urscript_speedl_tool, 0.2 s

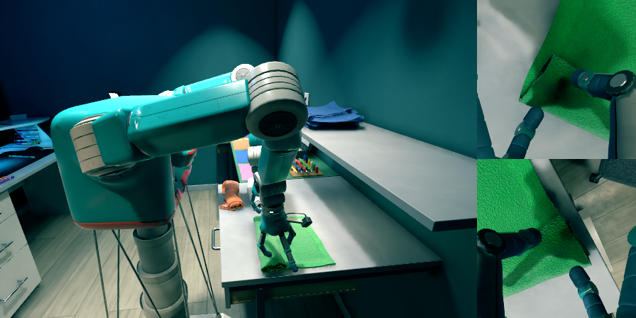R 96 483 584, 12 99 1, -93 11 -34, 40, tips 0 -27 123, 90 0 114, 0 27 123, -92 0 112. L 86 482 798, 12 99 1, 97 -12 -21, 40, tips 0 26 123, 95 0 110, 0 -27 123, -93 0 111. Base. Camera 1298, -1 33 94, 100 3 0

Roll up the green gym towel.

speedl(in_tool([-0.038, 0.109, -0.020, 0.48, 0.15, -0.01]), a=5) # right
rq_move(174) # right
set_thumb([0.000, 0.000, 0.000]) # right
set_index([0.000, 0.000, 0.000]) # right
set_middle([0.000, 0.000, 0.000]) # right
set_ring([0.000, 0.000, 0.000]) # right
speedl(in_tool([-0.023, -0.114, -0.012, -0.50, 0.13, 0.01]), a=5) # left
rq_move(174) # left
set_thumb([0.000, 0.000, 0.000]) # left
set_index([0.000, 0.000, 0.000]) # left
set_middle([0.000, 0.000, 0.000]) # left
set_ring([0.000, 0.000, 0.000]) # left
set_base([0.000, 0.000, 0.00])
